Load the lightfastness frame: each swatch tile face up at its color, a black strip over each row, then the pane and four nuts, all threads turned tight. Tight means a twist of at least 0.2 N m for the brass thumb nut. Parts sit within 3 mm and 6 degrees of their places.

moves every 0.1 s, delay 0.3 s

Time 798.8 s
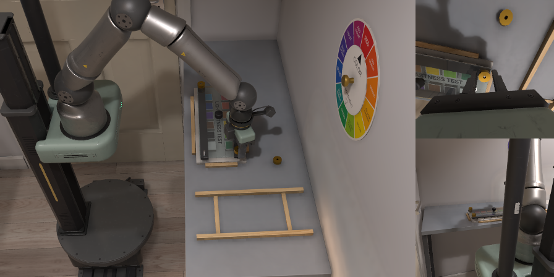C548 R525766469501600500534500406034e455653486

R500500500500446500500
R500500500501446500500
R499500500501446500500
R500501500500446500500
R500501500500446500500
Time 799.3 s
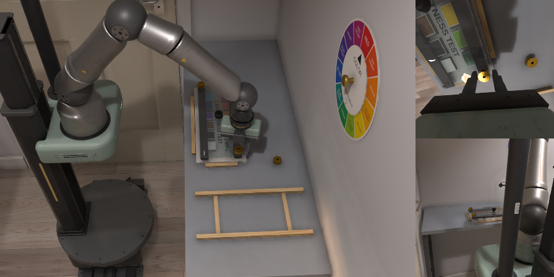C548 R525766469500600500599500483034e453654478

R500500500500446500500
R500499500500458499481
R500500500500480500500
hold
hold
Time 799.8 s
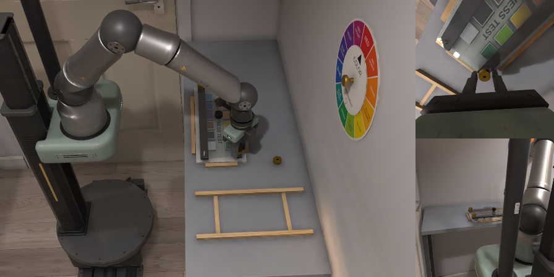C548 R525766469499600500556501583034e451656468

R500500500500513500500
R500500500500535500500
R500500500500550500500
R500500500500554500500
R500500500500554500500
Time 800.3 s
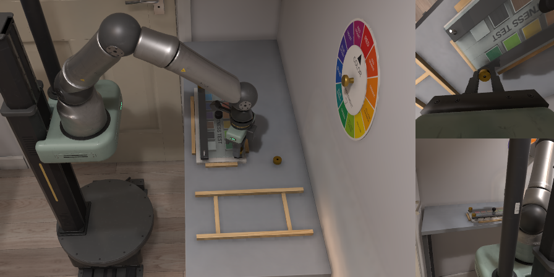C548 R525766469499600500548500588026e451656468

R500500500500555500500
R500500500500555500500
R501500500499554500500
R501500500499554500500
R501500500500555500500
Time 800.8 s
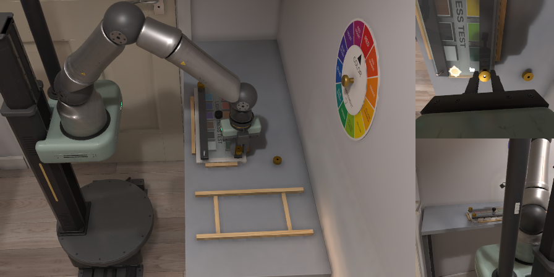C548 R525766469500600501600500506026e452654476

R501500500500554500500
R501500500500554500500
R501501500500555500500
R501501500500555500500
R501501500500554500500
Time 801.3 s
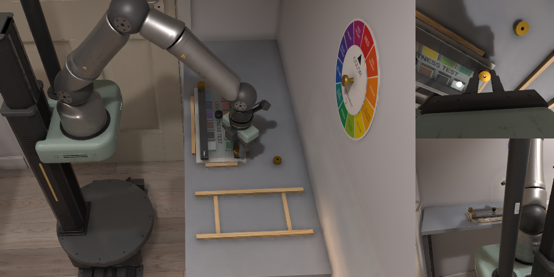C548 R525766469500600500563500423026e454653485

R501501499500554500500
R501501499500554500500
R501501499499555500500
R501501499499555500500
R501501499500555500500
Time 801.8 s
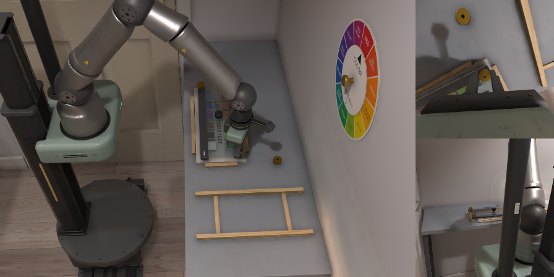C548 R525766469500600500465500406026e457653493

R501501499500554500500
R501501499500554500500
R500501499499554500500
R500501499499555500500
R500501499500555500500
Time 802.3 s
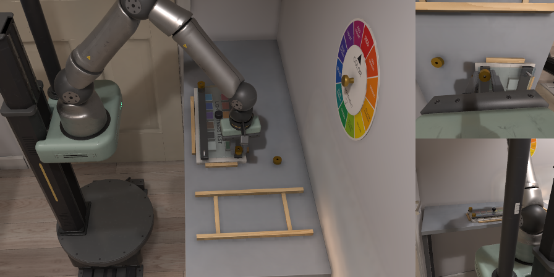C548 R525766470500600500400500495026e459655502

R500501499500555500500
R500501499500554500500
R500501499500554501500
R500501499500555501500
R500501499499555500500
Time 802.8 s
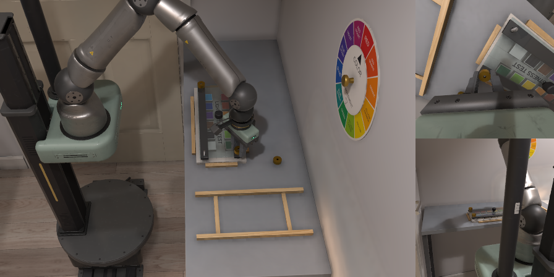C548 R525766469500600500446500584026e462657511

R500501499499542500500
R500501500499519500500
hold
R500501500500500500500
hold
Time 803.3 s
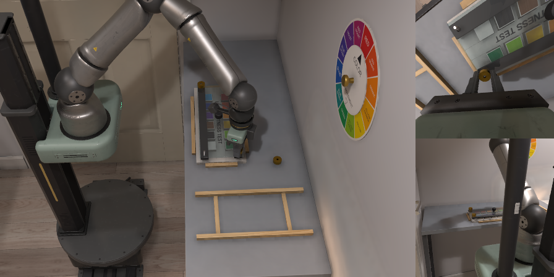C548 R525766469500600500534500594026e466662520

R500501500500500500510
R500501500500500500508
R500500500
hold
R500500500500487500500
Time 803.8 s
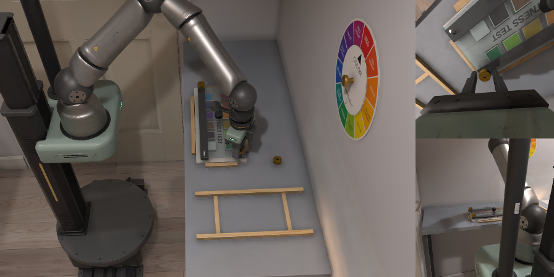C548 R525767469500600500543500590035e466662521

R500500500500465501500
R500500500500451500500
R500500500500446500500
R500500500500446500500
R500500500500446500500
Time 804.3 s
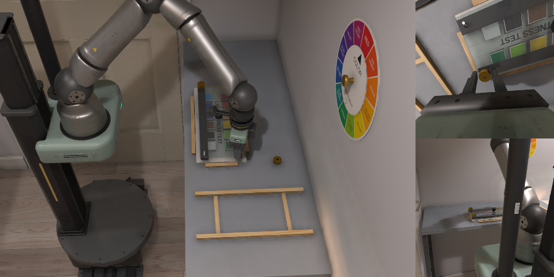C548 R525767469500600500509500600034e465661519

R500499500500446500500
R500500500500446500500
R500500500501446500500
R500500500500446500500
R500500500500445500500
